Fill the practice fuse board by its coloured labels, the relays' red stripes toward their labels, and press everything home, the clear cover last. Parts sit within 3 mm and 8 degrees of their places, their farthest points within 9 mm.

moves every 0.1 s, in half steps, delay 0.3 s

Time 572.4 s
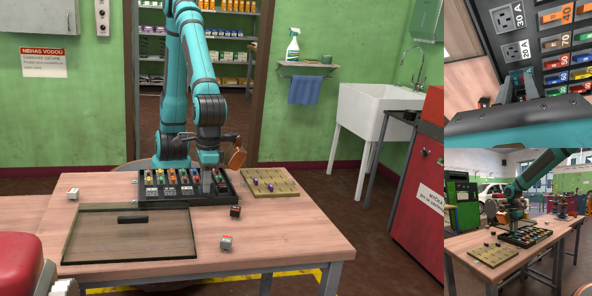C520 R498621492500600500479500598024

hold
hold
R500496502500500500515
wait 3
R498488502
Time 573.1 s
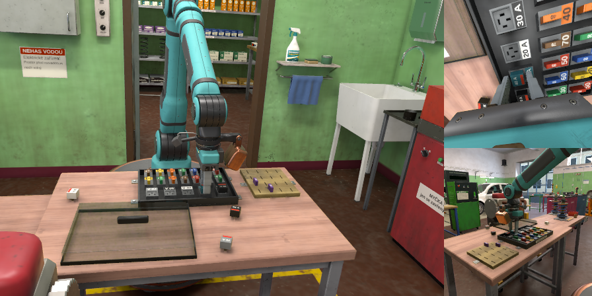C520 R498621492500600500479500598039

R493472503
R467462499
R430464493500502500500
R392474487500504500517
R369484483500506500500
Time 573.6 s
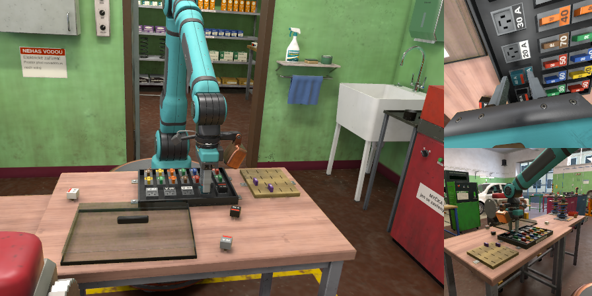C520 R497618492500600500479500598039

R359490482500508500500
R357492482500510502500
R355494483498510502500
R355494483498510502500
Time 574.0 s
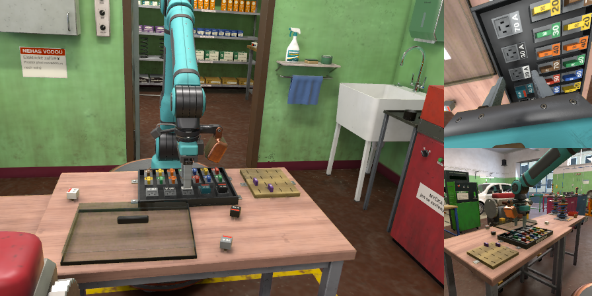C520 R478615489501600500482500598056

R353494483498508502500
R353494483500508502500
R353496483500510502500
R353496482500510502500
